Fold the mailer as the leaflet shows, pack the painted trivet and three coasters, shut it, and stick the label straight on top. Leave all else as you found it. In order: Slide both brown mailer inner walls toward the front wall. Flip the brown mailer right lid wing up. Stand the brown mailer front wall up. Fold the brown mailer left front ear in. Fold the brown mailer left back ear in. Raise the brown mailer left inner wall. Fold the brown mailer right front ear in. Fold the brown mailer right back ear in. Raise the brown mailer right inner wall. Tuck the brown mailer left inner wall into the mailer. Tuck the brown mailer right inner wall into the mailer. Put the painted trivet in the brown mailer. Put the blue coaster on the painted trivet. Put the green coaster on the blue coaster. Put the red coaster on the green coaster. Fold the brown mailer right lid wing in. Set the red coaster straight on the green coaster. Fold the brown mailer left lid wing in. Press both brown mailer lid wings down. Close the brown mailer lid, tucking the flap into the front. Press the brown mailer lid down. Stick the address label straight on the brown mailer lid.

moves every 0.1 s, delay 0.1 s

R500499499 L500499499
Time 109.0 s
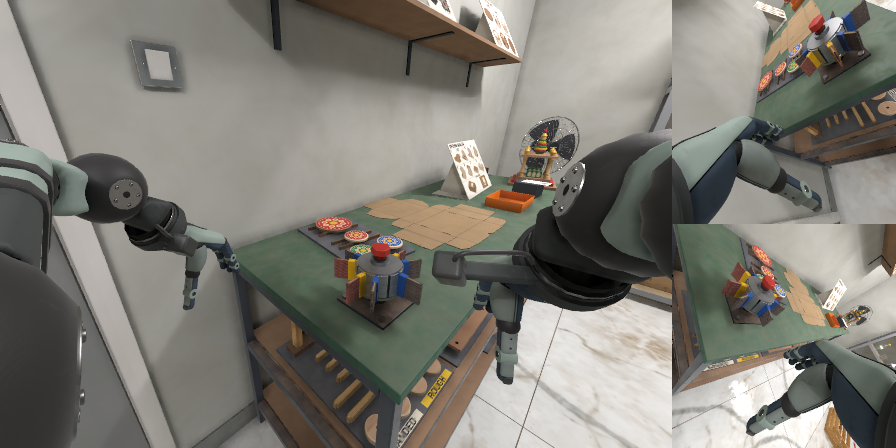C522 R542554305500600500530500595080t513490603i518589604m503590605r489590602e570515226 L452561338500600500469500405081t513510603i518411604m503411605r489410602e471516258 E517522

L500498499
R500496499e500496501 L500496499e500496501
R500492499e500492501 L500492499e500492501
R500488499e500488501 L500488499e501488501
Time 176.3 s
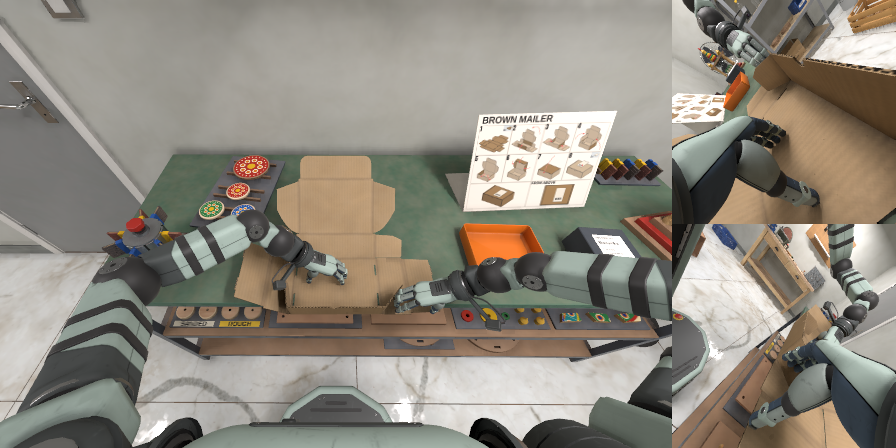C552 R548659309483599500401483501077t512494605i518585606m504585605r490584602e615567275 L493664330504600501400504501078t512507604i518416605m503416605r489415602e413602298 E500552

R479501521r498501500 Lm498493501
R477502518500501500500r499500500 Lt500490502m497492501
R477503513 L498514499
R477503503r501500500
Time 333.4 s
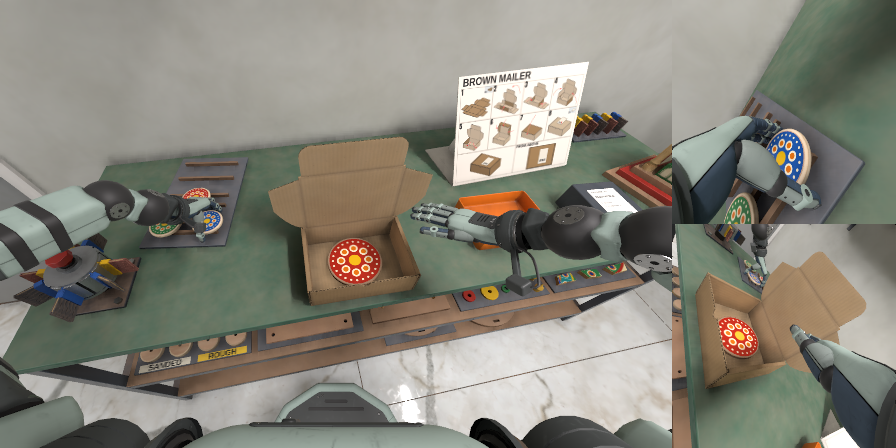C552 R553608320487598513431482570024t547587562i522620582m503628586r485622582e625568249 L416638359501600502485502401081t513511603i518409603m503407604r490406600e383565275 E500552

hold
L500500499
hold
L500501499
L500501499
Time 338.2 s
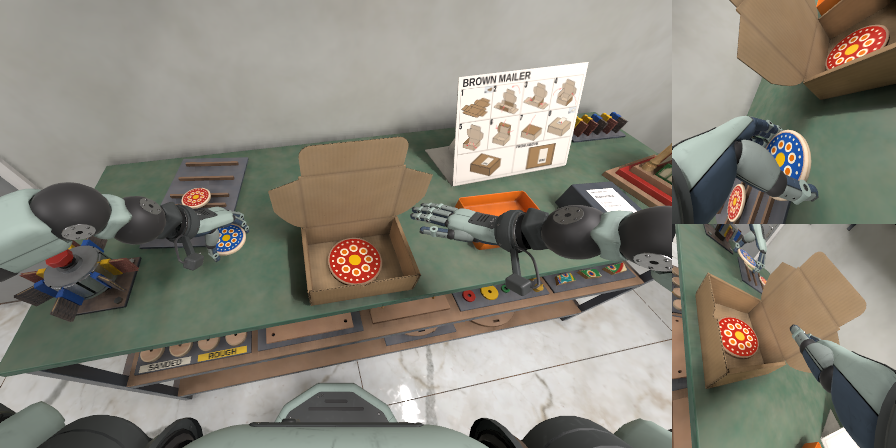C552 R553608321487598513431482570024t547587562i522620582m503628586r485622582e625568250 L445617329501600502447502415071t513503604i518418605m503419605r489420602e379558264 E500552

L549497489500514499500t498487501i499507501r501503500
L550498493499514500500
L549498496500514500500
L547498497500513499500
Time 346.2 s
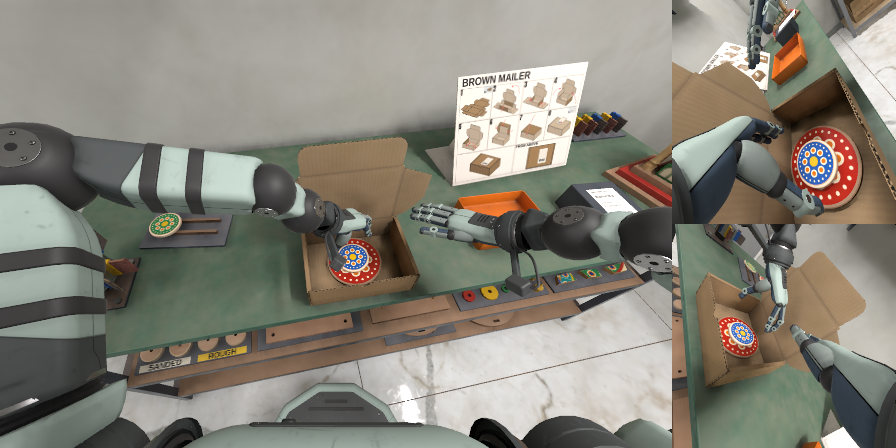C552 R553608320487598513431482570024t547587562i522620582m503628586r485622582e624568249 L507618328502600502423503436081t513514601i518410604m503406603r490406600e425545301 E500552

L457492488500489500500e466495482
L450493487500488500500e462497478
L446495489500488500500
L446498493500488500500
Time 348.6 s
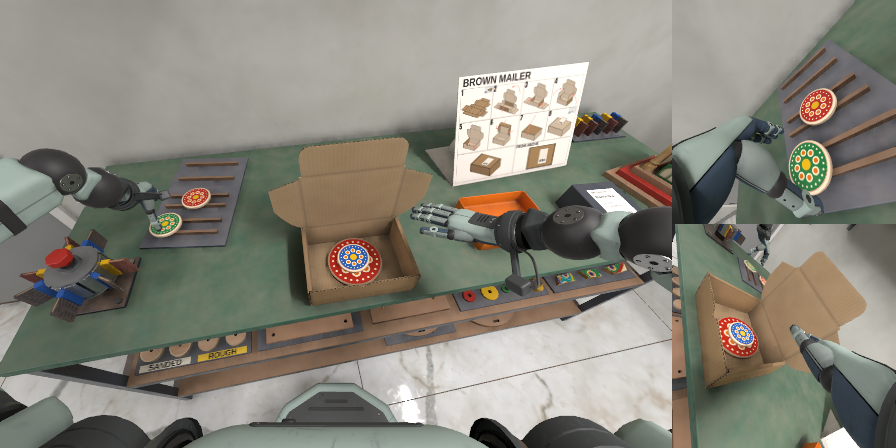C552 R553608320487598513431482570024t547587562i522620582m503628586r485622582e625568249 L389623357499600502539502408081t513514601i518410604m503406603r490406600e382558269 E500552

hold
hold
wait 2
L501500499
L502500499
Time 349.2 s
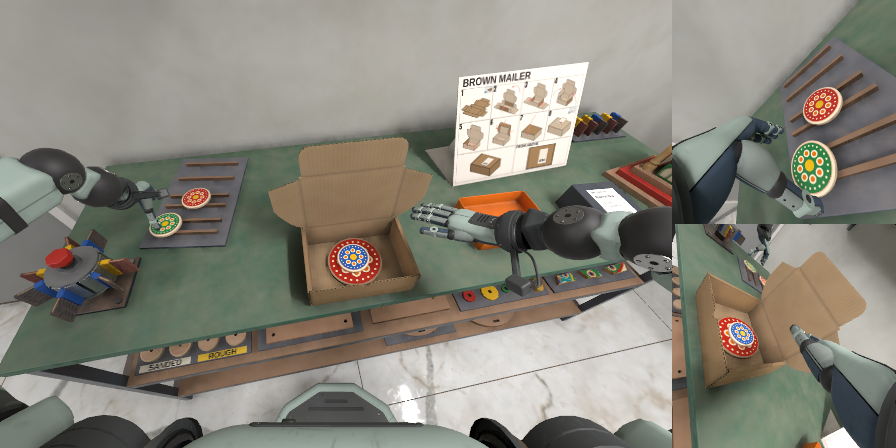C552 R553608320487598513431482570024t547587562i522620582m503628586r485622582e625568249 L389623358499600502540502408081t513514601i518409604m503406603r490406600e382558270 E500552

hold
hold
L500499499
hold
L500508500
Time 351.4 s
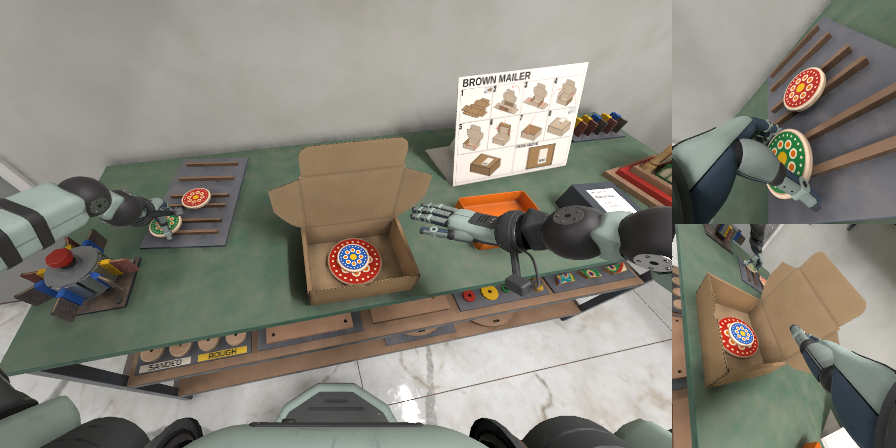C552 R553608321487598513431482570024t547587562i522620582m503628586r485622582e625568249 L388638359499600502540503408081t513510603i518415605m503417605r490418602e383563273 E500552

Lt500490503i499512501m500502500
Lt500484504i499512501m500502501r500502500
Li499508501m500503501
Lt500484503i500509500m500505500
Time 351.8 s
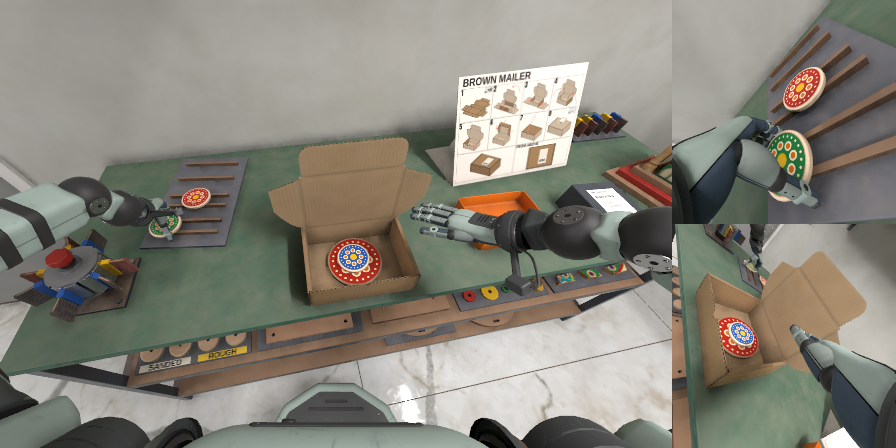C552 R553608320487598513431482570024t547587562i522620582m503628586r485622582e625568249 L389638358499600502540503408075t513508604i518420605m503419605r490420602e383563273 E500552

hold
Lt500486503i500510501r500502500
hold
hold
L500497499
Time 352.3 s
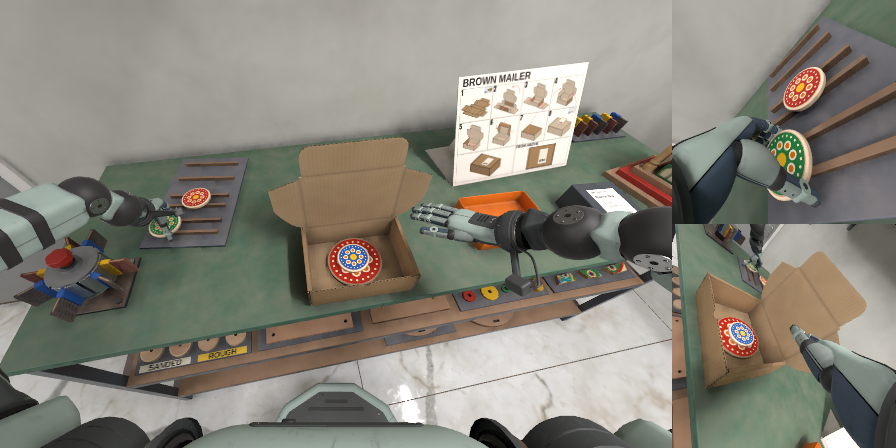C552 R553608321487598513431482570024t547587562i522620582m503628586r485622582e625568249 L389638358499600502540503408075t513508604i518420605m503420605r490420602e383563273 E500552

L500494499
L501492499
L501489499
L502484498
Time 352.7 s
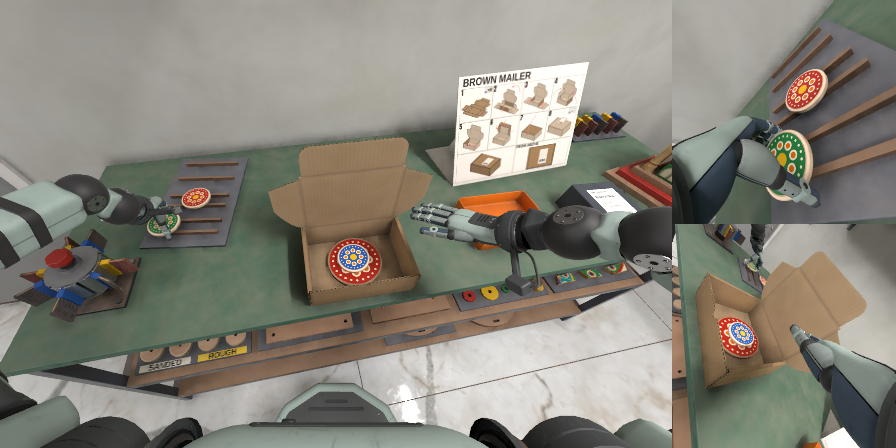C552 R553608320487598513431482570024t547587562i522620582m503628586r485622582e625568249 L389636358499600502540503408075t513508604i518420605m503420605r490420602e383562273 E500552

L504481497
L505480495
L504481495t499486503m500503500r500503500
L503488496
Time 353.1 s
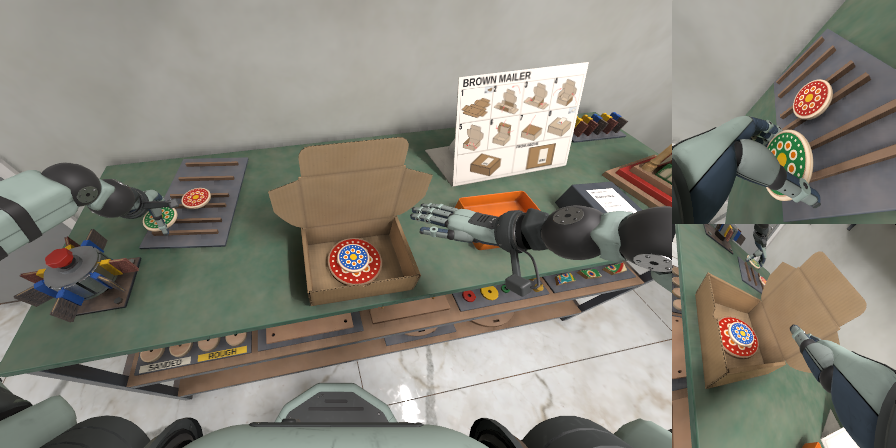C552 R553608320487598513431482570024t547587562i522620582m503628586r485622582e625568249 L390629357498600502540503408075t513508604i518420605m503420605r490420602e382559271 E500552

hold
hold
hold
L514497492500506500500
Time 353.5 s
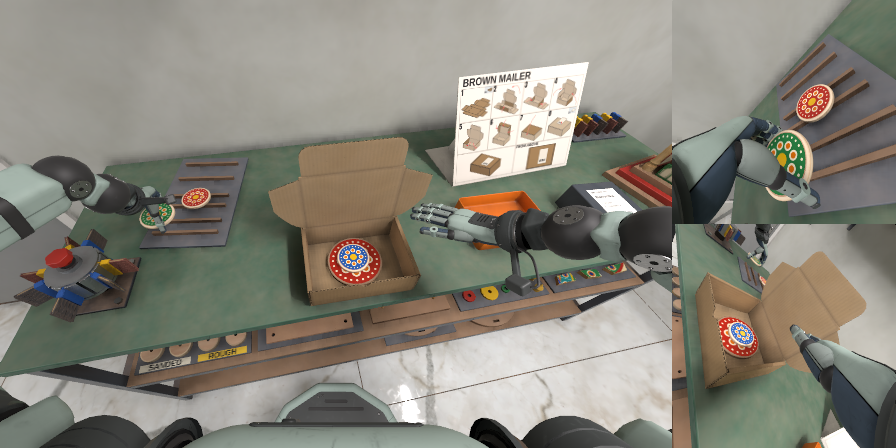C552 R553608320487598513431482570024t547587562i522620582m503628586r485622582e625568249 L391626357499600502540503408075t512508604i518420605m503420605r489421602e382558270 E500552

L529494485500512500500e494503490
L537492481500514500500
L539492480500514499500
L542492479500514499500
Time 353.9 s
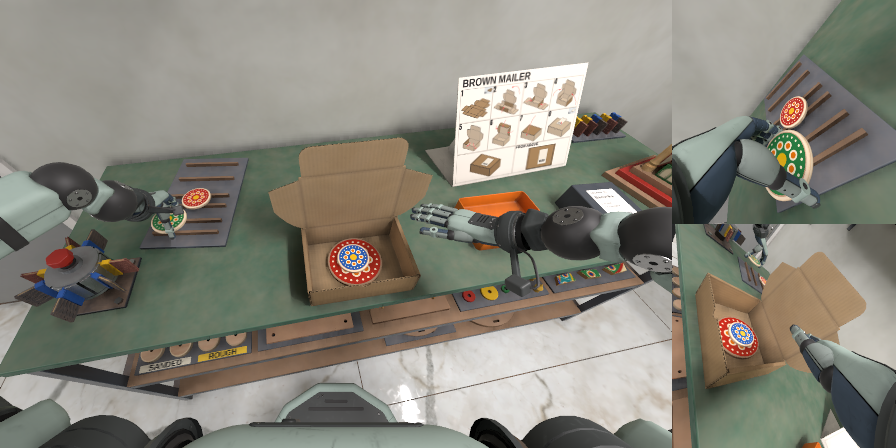C552 R553609320487598513431482570024t547587562i522620582m503628586r485622582e625568249 L402624351499600503524503403075t512508604i518420605m503420605r489420602e380559267 E500552

L544492478500514499500
L546492478500514500500
L547492478500514500500
L548492479500514500500
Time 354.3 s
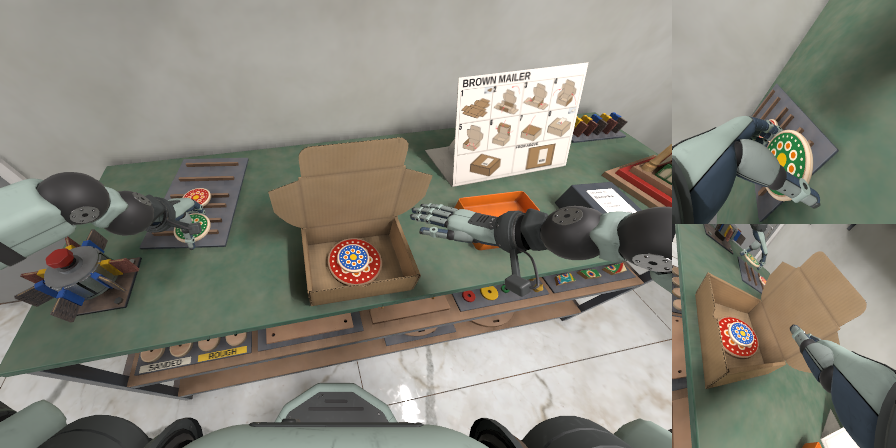C552 R553609321487598513431482570024t547587562i522620582m503628586r485622582e625568249 L421621341499600503504503400075t512508604i518420605m503420605r489421602e380558265 E500552

L547492480499514499500
L547493481499516499500e509492512
L548494482500519499500
L550494482500520499500
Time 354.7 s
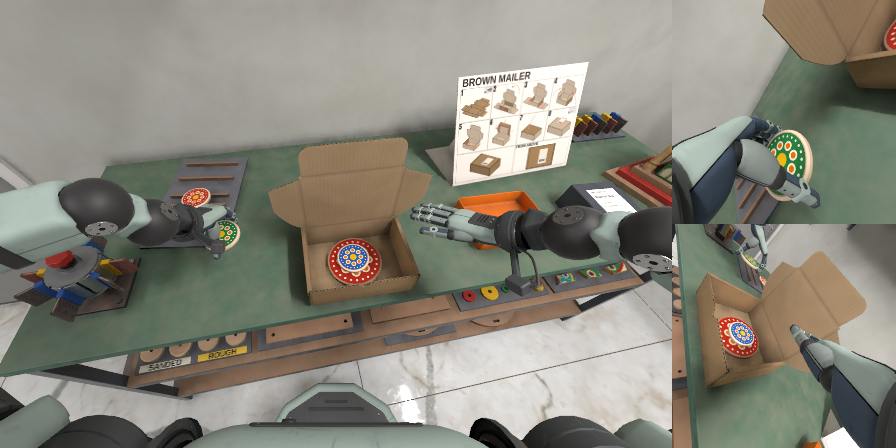C552 R553608321487598513431482570024t547587562i522620582m503628586r485622582e624567249 L441618333500600503481503402075t512508604i518420605m503420605r489421602e383553269 E500552

L550494483500519499500t499487503r501503501
L551495483500519499500
L550496485500520500500
L548496488500520500500
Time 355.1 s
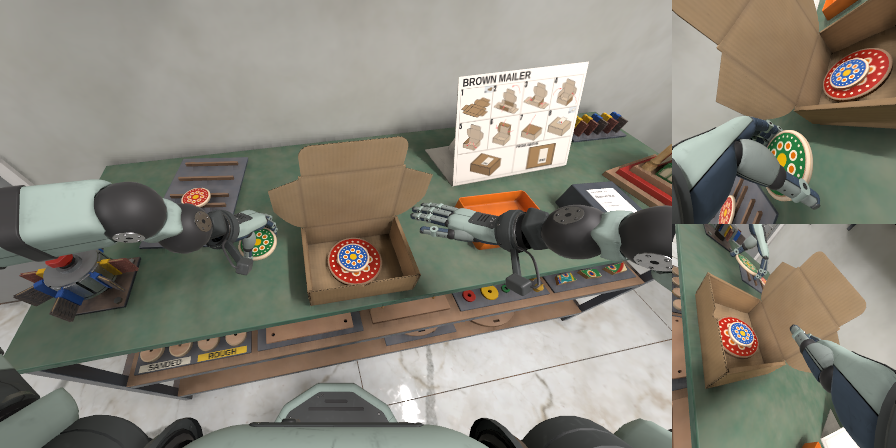C552 R553608321487598513431482570024t547587562i522620582m503628586r485622582e624567249 L463616326501600503454503411075t512508604i518420605m503420605r490421602e390547277 E500552

L547497491500519499500t500487503r500501500e524496524
L545499497500514499500
L544501501500509499500
L544501505500507500500
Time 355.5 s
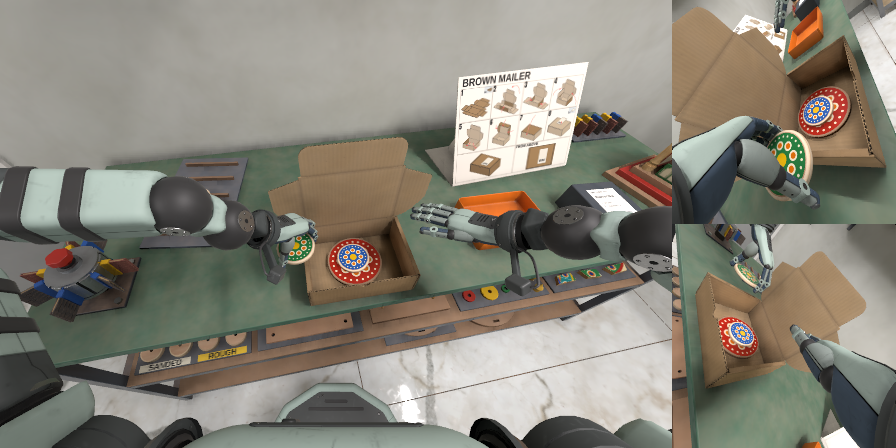C552 R553608321487598513431482570024t547587562i522620582m503628586r485622582e625568249 L483616323502600502434503425075t512508604i518420605m503420605r490420602e402544287 E500552

L543501509500507500500
L541503511500507499500
L537503511500506499500e532507518
L533502510500506499500
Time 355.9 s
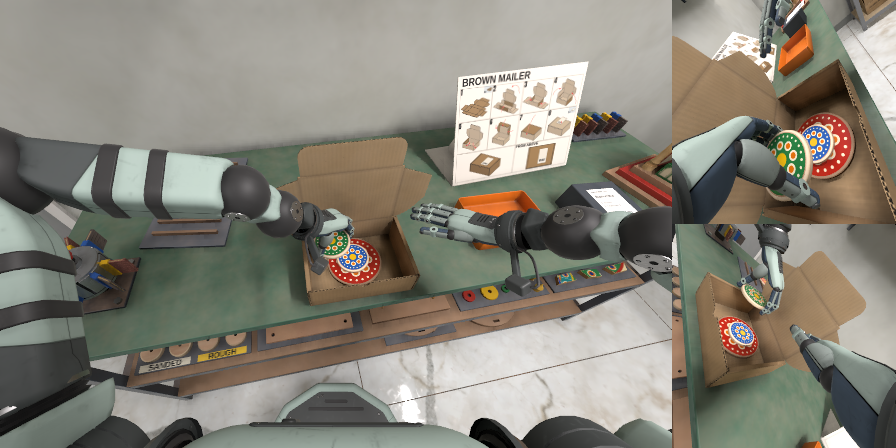C552 R553608320487598513431482570024t547587562i522620582m503628586r485622582e624568249 L501617327502600501427502432075t512508604i518420605m503420605r490420602e417542296 E500552

L527501508501506500500
L516500504501504500500
hold
hold
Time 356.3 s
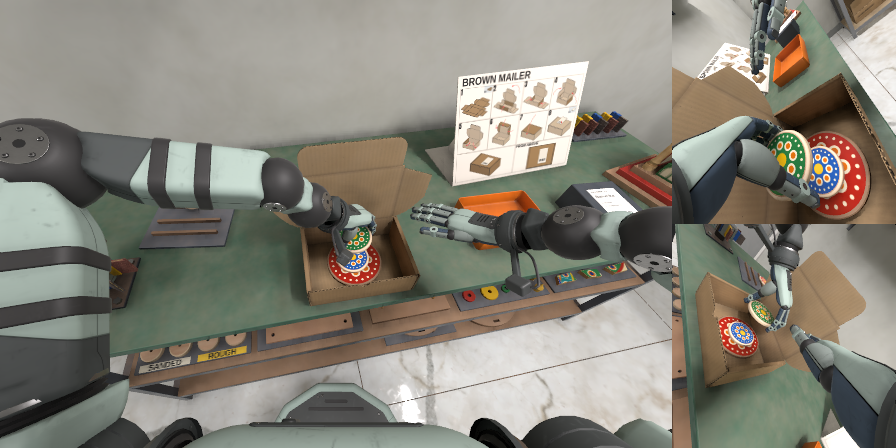C552 R553608320487598513431482570024t547587562i522620582m503628586r485622582e624568249 L511618330502600501422502437075t512508604i518420605m503420605r490420602e427544301 E500552

Lt501488503r500502500
hold
hold
hold
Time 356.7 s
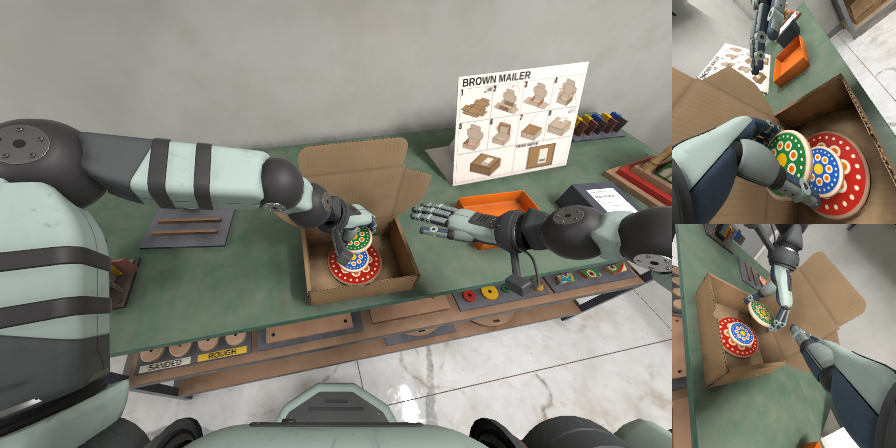C552 R553608320487598513431482570024t547587562i522620582m503628586r485622582e624568249 L511618330502600501422503437075t513508604i518420605m503420605r490421602e428544301 E500552

L498500499
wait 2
L499499499
hold
L499505499
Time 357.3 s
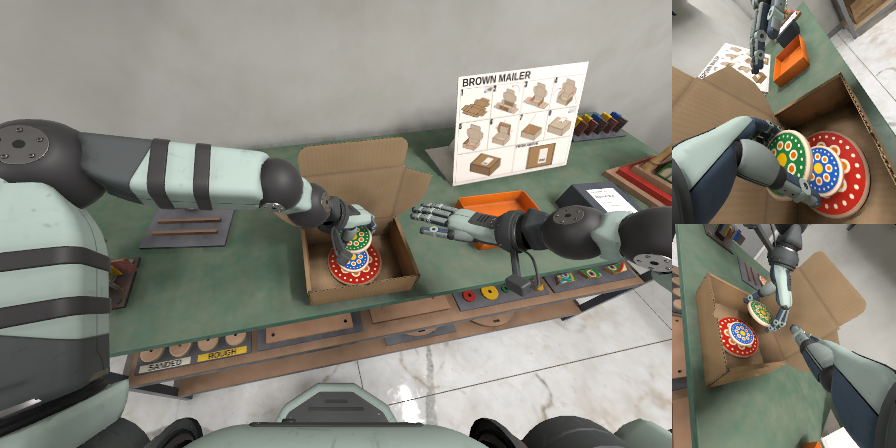C552 R553608320487598513431482570024t547587562i522620582m503628586r485622582e624568249 L511618330502600501422503437075t513508604i518420605m503420605r490421602e427544301 E500552

L500515500
L501524500
L501527501
L500526500
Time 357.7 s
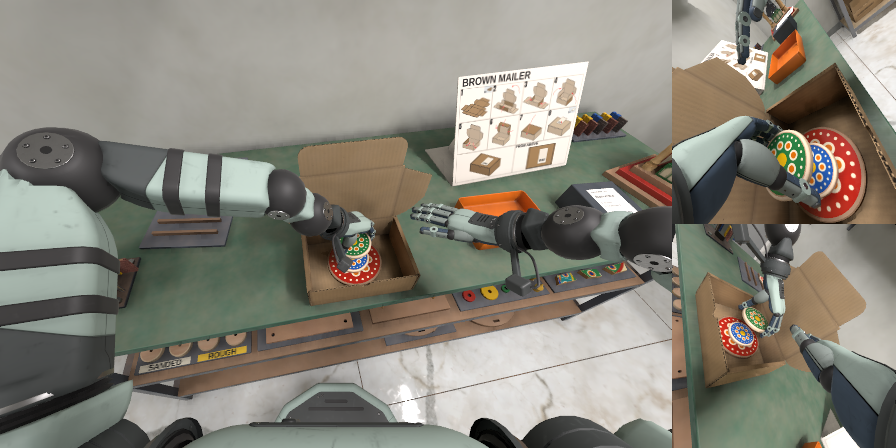C552 R553608320487598513431482570024t547587562i522620582m503628586r485622582e624568249 L511625330502600501422502437075t513508604i518420605m503420605r490421602e428547303 E500552

L500523498e502519507
L500517498
L499510499
L499504499
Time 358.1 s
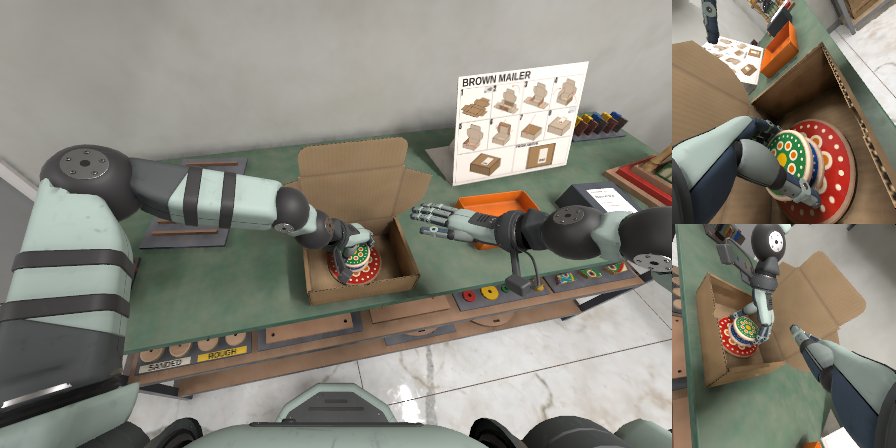C552 R553608320487598513431482570024t547587562i522620582m503628586r485622582e624568249 L512634330502600501422503437075t513508604i518420605m503420605r490421602e430554305 E500552

L499501499
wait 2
Lt499494501i500505500m500501500r500501500
Lt500501500i500501500m500501500r500500501
Li500499500m500499500r500499500
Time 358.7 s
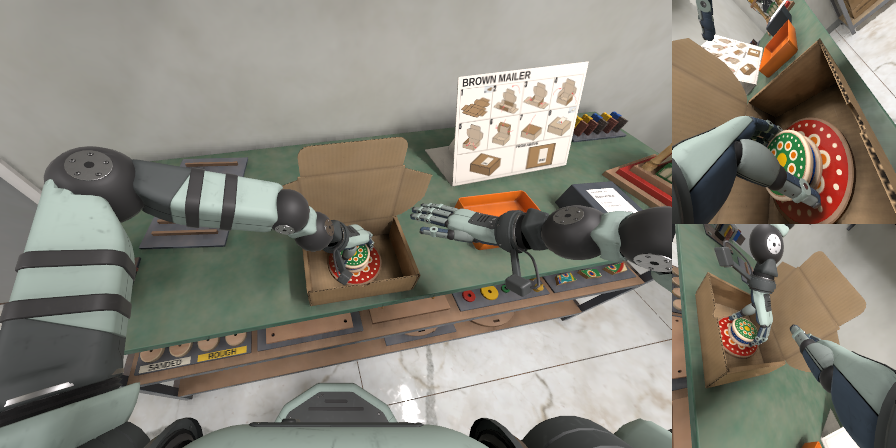C552 R553608320487598513431482570024t547587562i522620582m503628586r485622582e624568249 L512635330502600501422503437075t513508604i518421605m503420605r490421602e430555306 E500552

hold
Lt500499500i500498500m500498500r500498500
Lt500502499i500497500m500497500r500496500
Lt500505497i500496500m500493500r500493500
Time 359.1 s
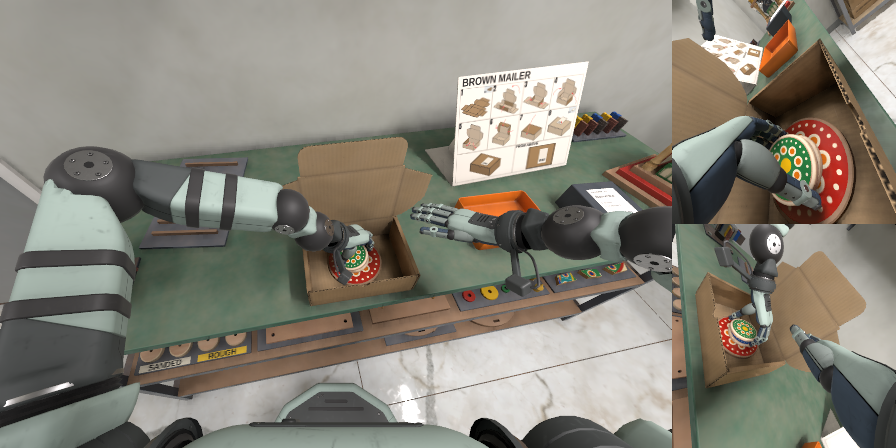C552 R553608320487598513431482570024t547587562i522620582m503628586r485622582e624568249 L512635330502600501422503437077t513509604i518419605m503419605r490420602e430555306 E500552

Lt500508496i500489497m500488498r500488498
Lt500506497
Lt500503499
Lt500500501
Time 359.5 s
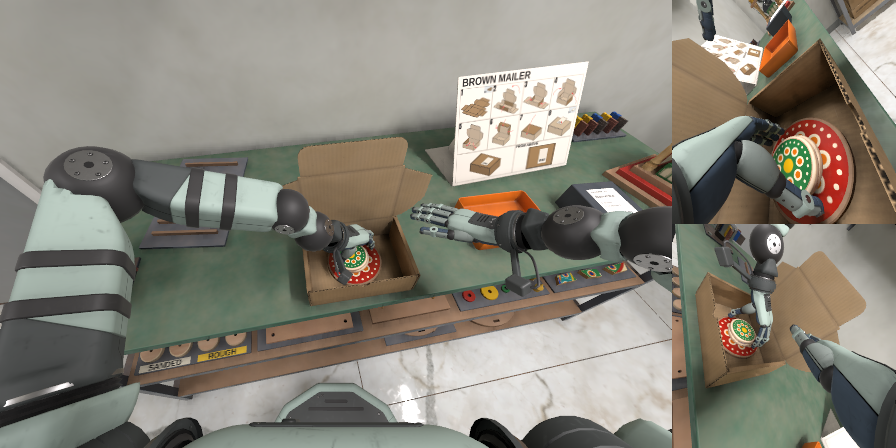C552 R553608320487598513431482570024t547587562i522620582m503628586r485622582e624568249 L512635330502600501422503437081t513515600i518410603m503409604r490408601e430555305 E500552

Lt500498501
hold
hold
L499499499
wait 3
L499496499
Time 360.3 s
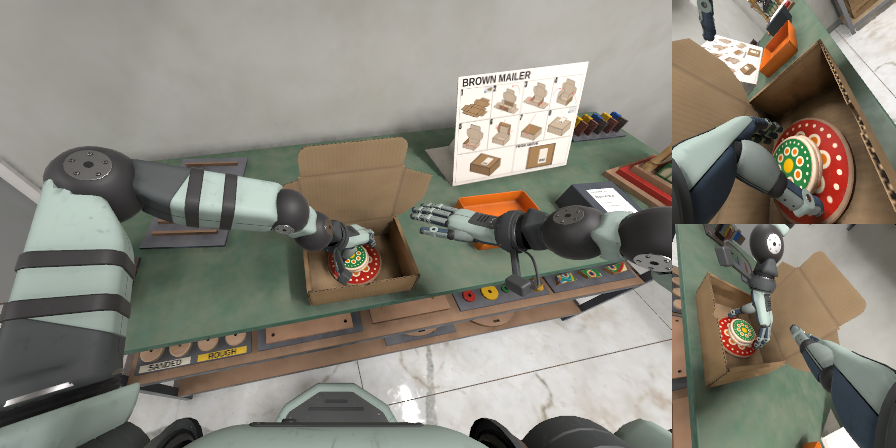C552 R553608320487598513431482570024t547587562i522620582m503628586r485622582e624568249 L512635330502600501422503437081t513514601i518407602m503407603r490407601e430555305 E500552

L499491499
L499487499
L499485499
L500487499
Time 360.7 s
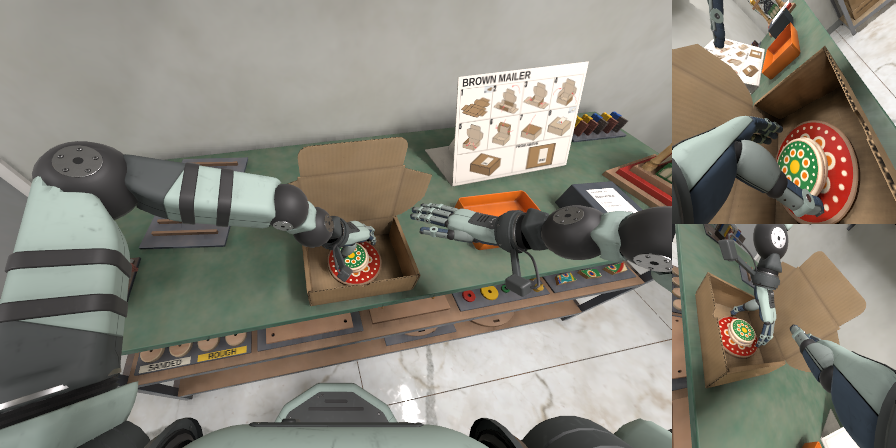C552 R553608320487598513431482570024t547587562i522620582m503628586r485622582e624568249 L511631330502600502422503437081t513514601i518407602m503407603r490407601e429553305 E500552

hold
hold
hold
L496488498
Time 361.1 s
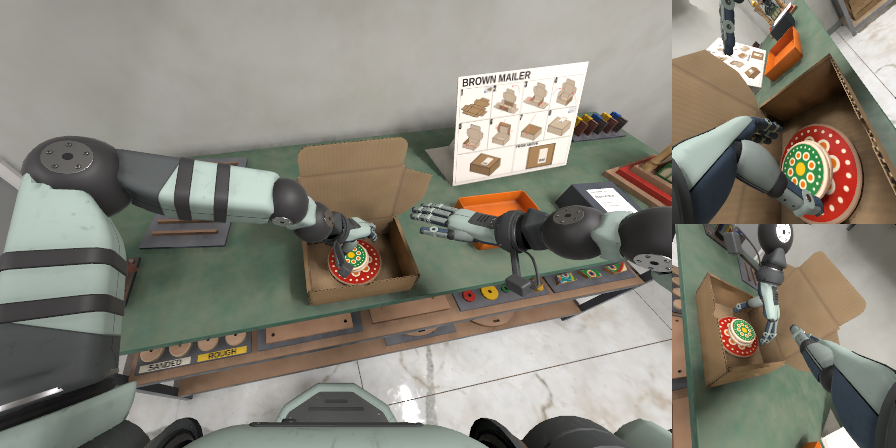C552 R553608320487598513431482570024t547587562i522620582m503628586r485622582e624568249 L512629330502600502422503437081t513514601i518407602m503407603r490407601e429551304 E500552

L493477496
L491473495
L487477493
L478482491500497500500
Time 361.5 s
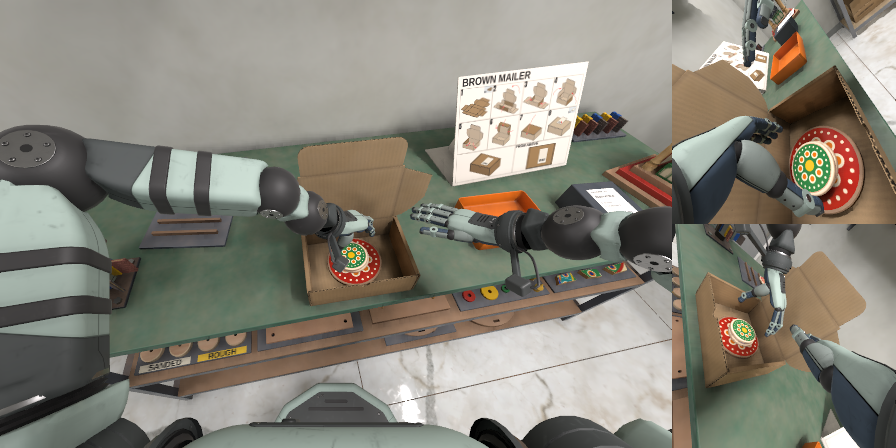C552 R553608320487598513431482570024t547587562i522620582m503628586r485622582e624568249 L509620329502600502422503437081t513514601i518407602m503407603r490406601e426546301 E500552

L468488489500494500500e472496487
L457492488500492500500
L449494488500492500500
L445496489500493500500
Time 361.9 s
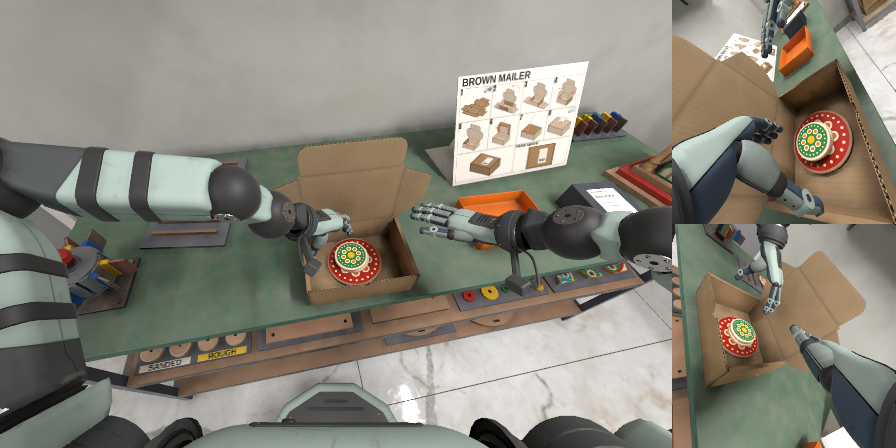C552 R553608320487598513431482570024t547587562i522620582m503628586r485622582e624568249 L494616325502600502428503431081t513514601i518407602m503407603r490406601e414543295 E500552

L445497492500493500500
L446499497499491500500
L446500501499488500500
L446500504500487501500e466519468
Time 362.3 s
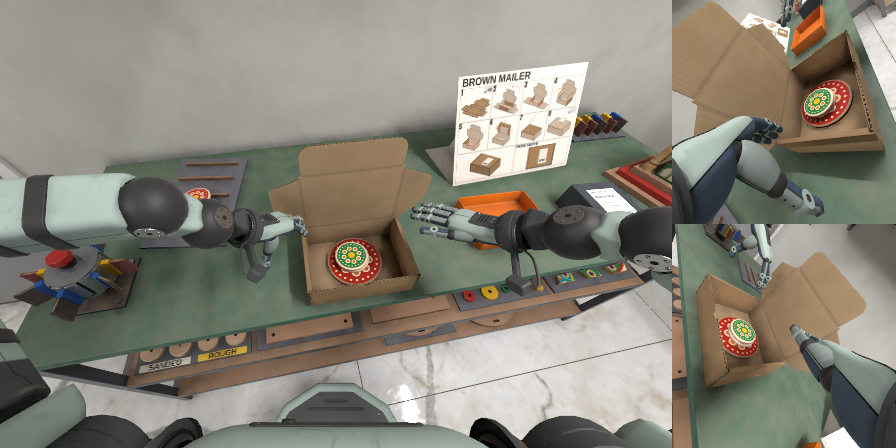C552 R553608321487598513431482570024t547587562i522620582m503628586r485622582e625568249 L471615323502600502437503422081t513514601i518407602m503407603r490406601e395545282 E500552

L445499507500488501500
L445500510500488501500
L448500514500487500500
L455500520500487500500
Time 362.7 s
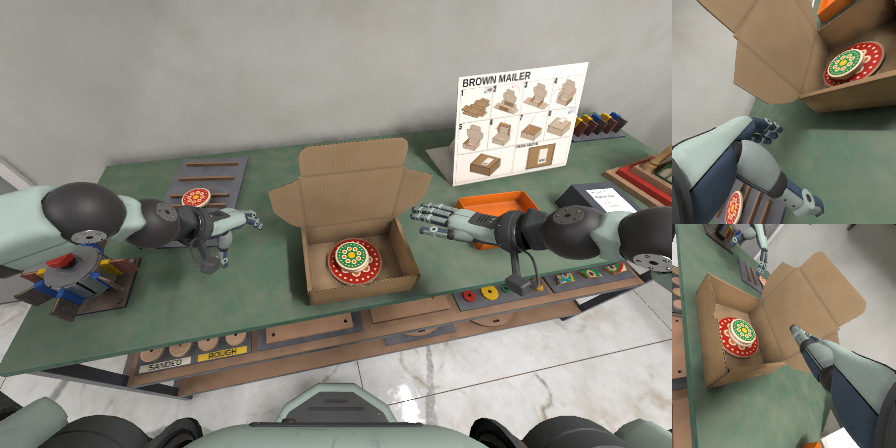C552 R553608321487598513431482570024t547587562i522620582m503628586r485622582e625568249 L448615327502600503453503412081t513514601i518407602m503407603r490406601e382554267 E500552

L461500525500488501500
L467500531500490501500
L470502534500492501500
L471504536500493501500
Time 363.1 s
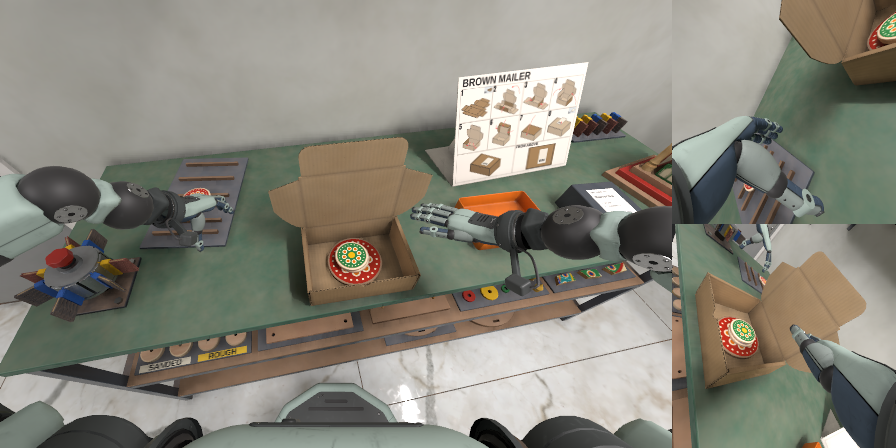C552 R553608321487598513431482570024t547587562i522620582m503628586r485622582e625568249 L432615339501600502468503405081t513514601i518407602m503407603r490406601e379557264 E500552

L470505537501494500500
L470507539501494500500
L470507539501493501500
L471508538500493501500
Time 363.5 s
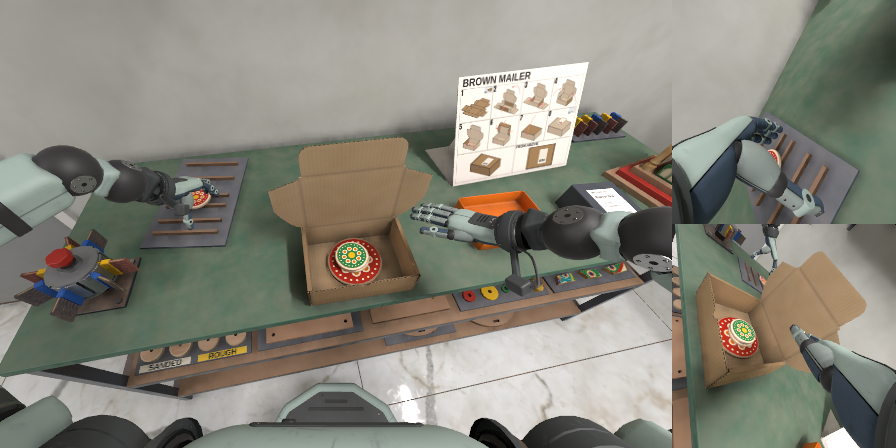C552 R553608321487598513431482570024t547587562i522620582m503628586r485622582e625568249 L419618356501600502477503403081t513514601i518407602m503407603r490406601e382556270 E500552

L472508537500493500500
L473507535501493500500e515507524
L475507533501494500500
L478506529501494500500
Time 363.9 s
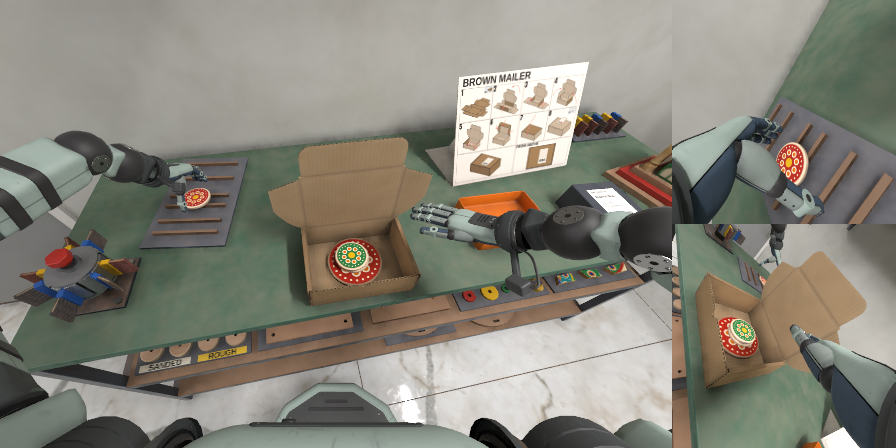C552 R553608320487598513431482570024t547587562i522620582m503628586r485622582e625568249 L407621372501600502487502401081t513514601i518407602m503407603r490406601e389557280 E500552

L482504525501494501500
L489502514501496501500
hold
hold
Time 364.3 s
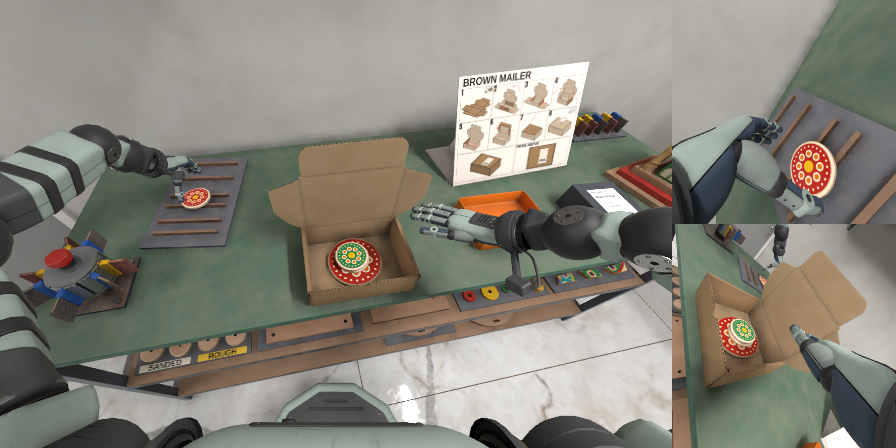C552 R553608320487598513431482570024t547587562i522620582m503628586r485622582e625568249 L401623381500600503493503400081t513514601i518407602m503407603r490406601e395559288 E500552

hold
hold
hold
hold
hold
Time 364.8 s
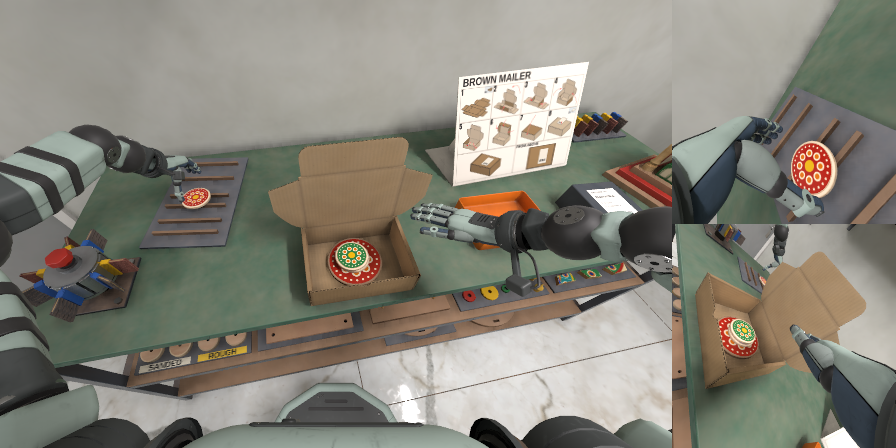C552 R553608320487598513431482570024t547587562i522620582m503628586r485622582e625568249 L401623381500600503493503400081t513514601i518407602m503407603r490406601e395559288 E500552

hold
L500516500500499500500
L500532501
L500533501
L500524500500500500500
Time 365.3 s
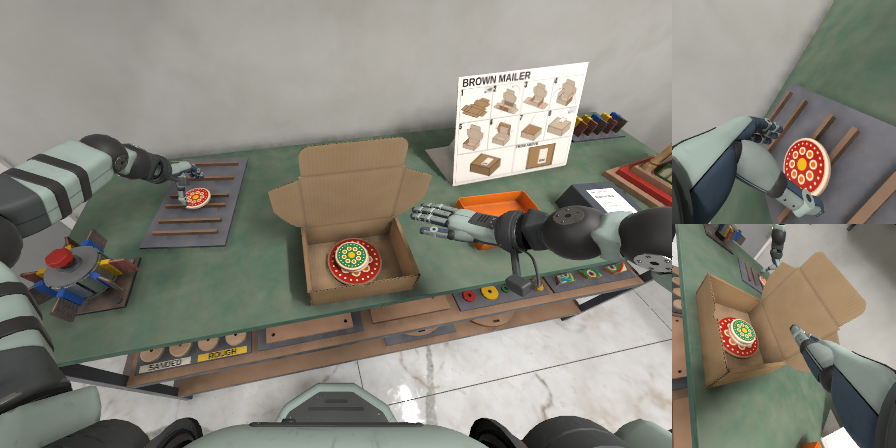C552 R553608320487598513431482570024t547587562i522620582m503628586r485622582e625568249 L401630382500600503494503400081t513514601i518407602m503407603r490406601e396562289 E500552

L500515499
L501510498
L501504499
L500501499
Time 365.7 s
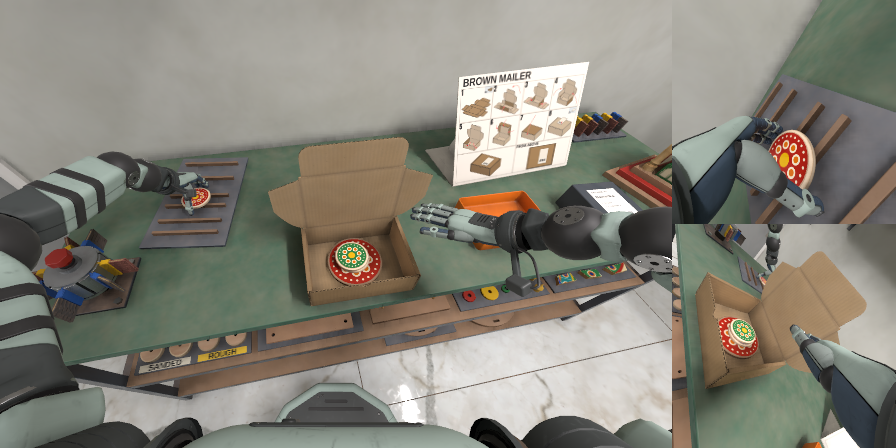C552 R553608320487598513431482570024t547587562i522620582m503628586r485622582e625568249 L401638382500600503494503400081t513514601i518407602m503407603r490406601e396566290 E500552

hold
hold
Lt500499501i500501501m500501501r500503501
Lt500496502i500505502m500505502r500506501
Lt500492503i500508503m500508502r500510501
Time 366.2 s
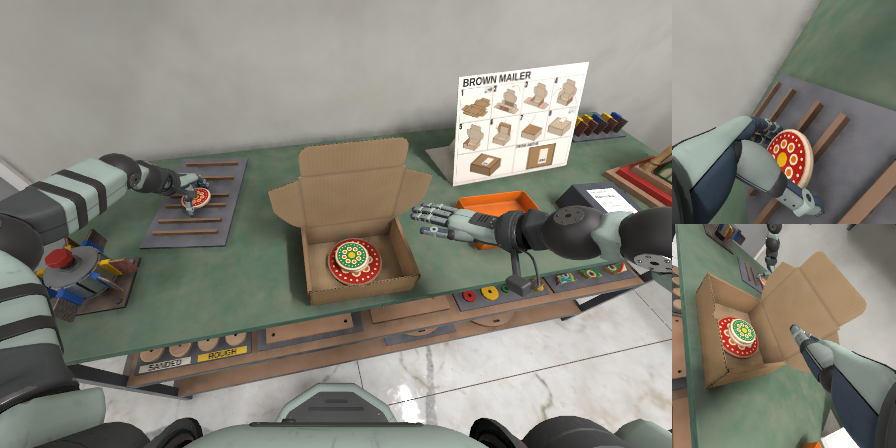C552 R553608320487598513431482570024t547587562i522620582m503628586r485622582e625568249 L401638382500600503494503400081t513514602i518407602m503407604r490408601e396566290 E500552

Lt500489502i500510502m500511501r500511501
Lt500490501i500509501m500511500r500506501
Lt499494501i500507501m500505500r500506500
Lt500508498i500502500m500500501
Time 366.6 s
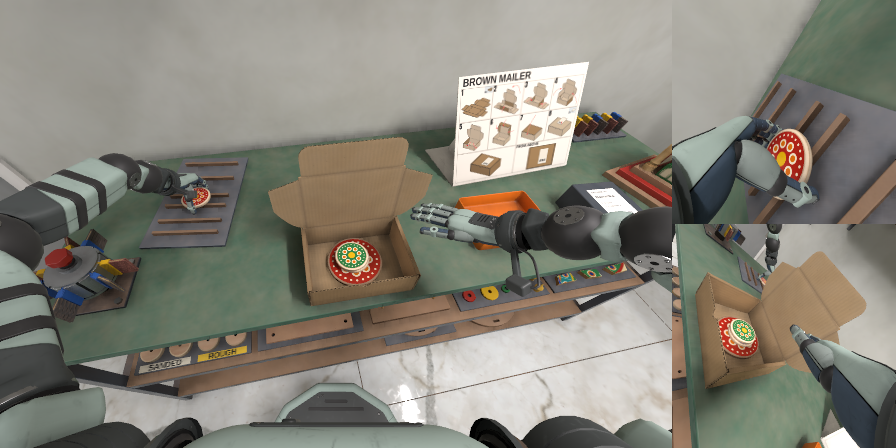C552 R553608320487598513431482570024t547587562i522620582m503628586r485622582e625568249 L401638382500600503494503400074t513505604i518418605m503419605r490418602e396566290 E500552

Lt500502500i499503501m500500501r500505500
Lt500495501i499505501m500501500r500502500
Lt500489502i499508501m500504499r500499500
Li500507501m500504500r500502500
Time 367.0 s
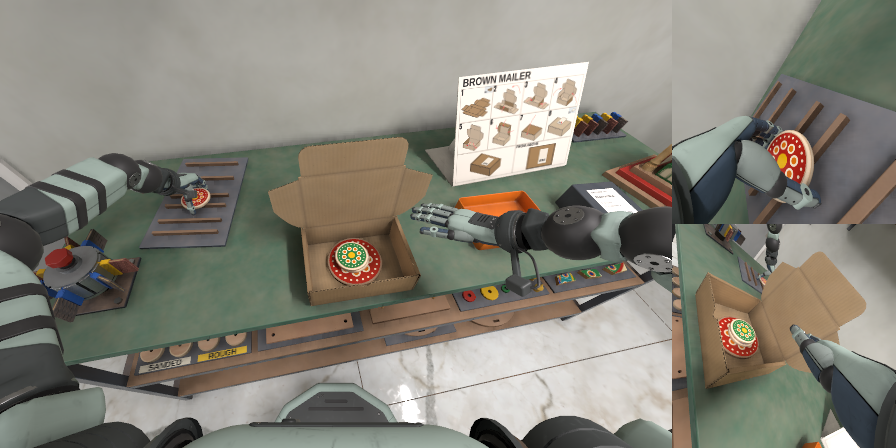C552 R553608320487598513431482570024t547587562i522620582m503628586r485622582e625568249 L401638382500600503494503400075t513507603i517420606m503419605r490422602e396566290 E500552

Lt500487503i500513500m500508500r500503500
Lt500487503
Lr500503500
Lt500485503i500509500m500504500r500503500
hold
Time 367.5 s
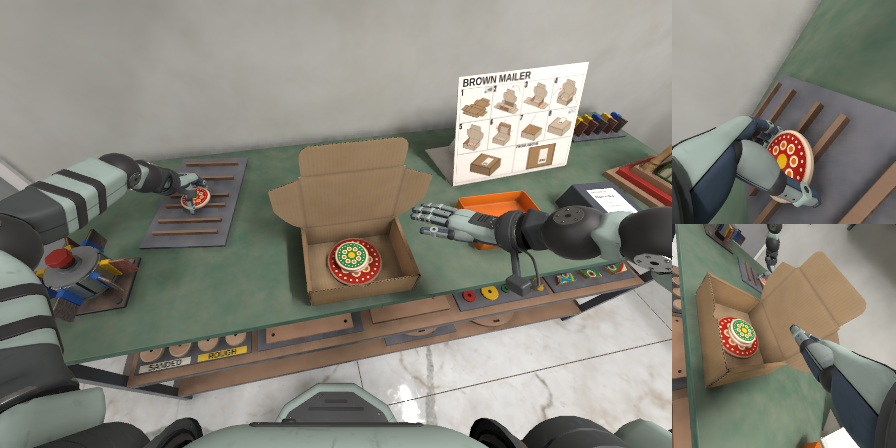C552 R553608320487598513431482570024t547587562i522620582m503628586r485622582e625568249 L401638382500600503494503400072t513508604i518423605m503424605r489423602e396566290 E500552

L500498499
L500495499
L500491499
L500488499
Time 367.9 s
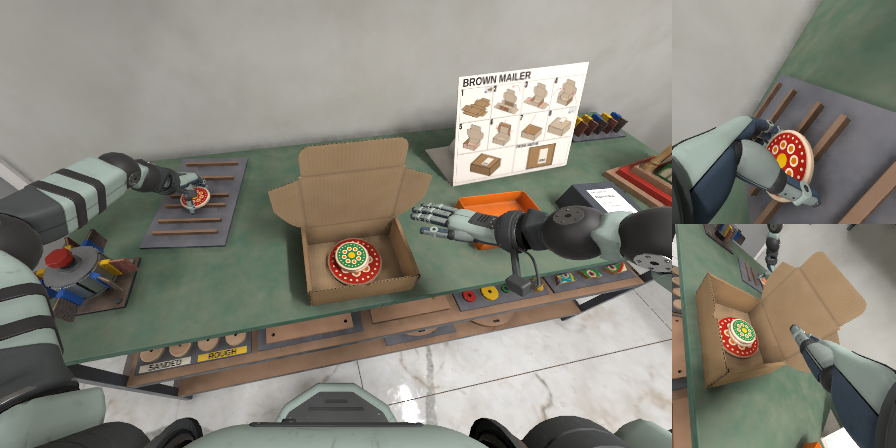C552 R553608320487598513431482570024t547587562i522620582m503628586r485622582e625568249 L401637382500600502494502400071t513507604i518423605m503424605r489424602e396566290 E500552

L502484498
L503482496
L504480495i499511501r501503500
L504481495
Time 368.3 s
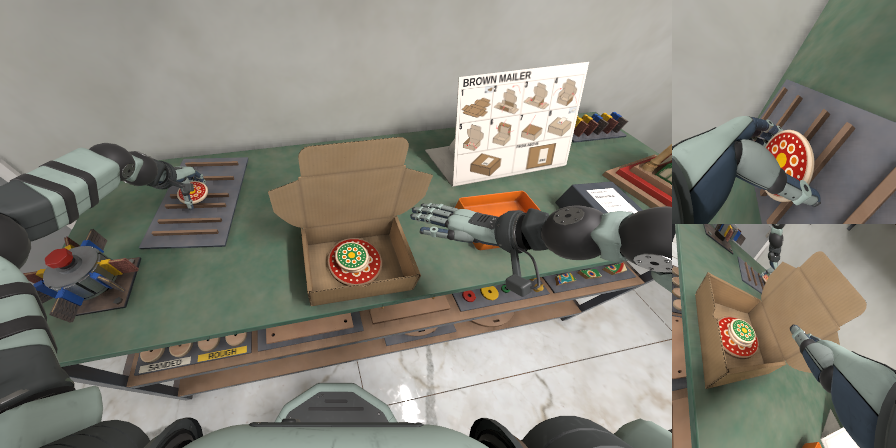C552 R553608320487598513431482570024t547587562i522620582m503628586r485622582e625568249 L402632381500600503494503400071t513507604i518422605m503424605r489424602e396563289 E500552

L503488496
hold
hold
hold
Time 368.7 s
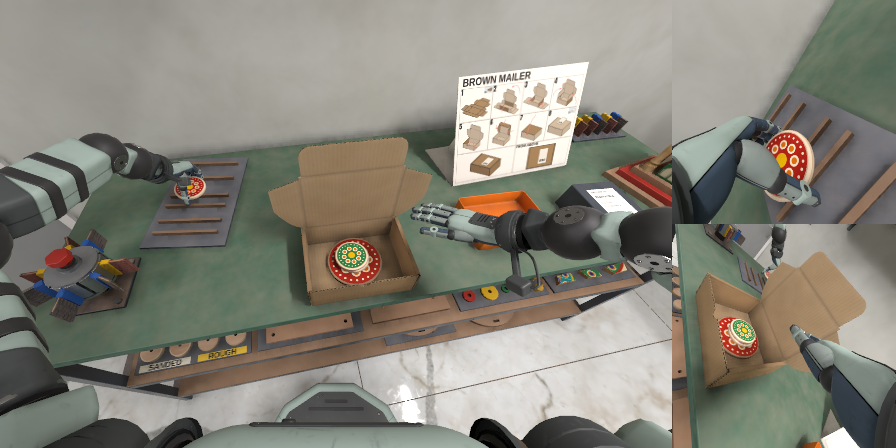C552 R553608320487598513431482570024t547587562i522620582m503628586r485622582e625568249 L403627380500600503494503400071t513507604i518422605m503424605r490425602e395560288 E500552

L509497487500503500500e492501492
L517495475500506500500
L521492468500507500500
L523493466500507499500
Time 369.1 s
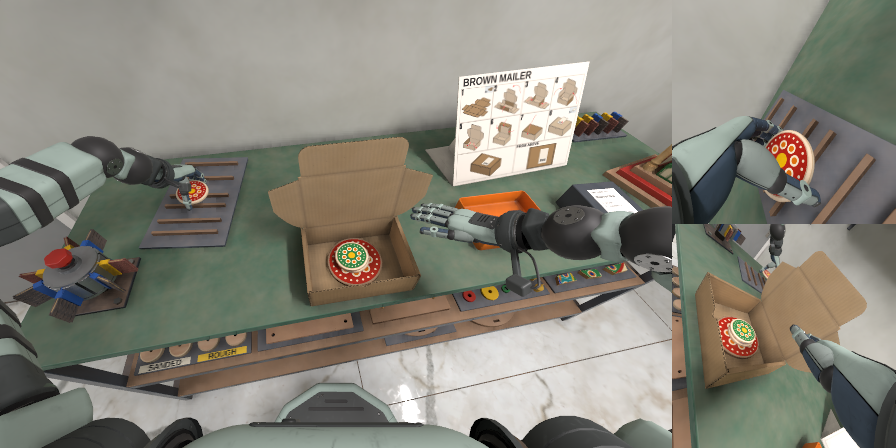C552 R553608320487598513431482570024t547587562i522620582m503628586r485622582e625568249 L408625373500600503489503401071t513507604i518422605m503424605r490425602e391559283 E500552

L525494464500508499500t499487503
L526494463499508500500
L527493462499508500500
L528493461500507500500
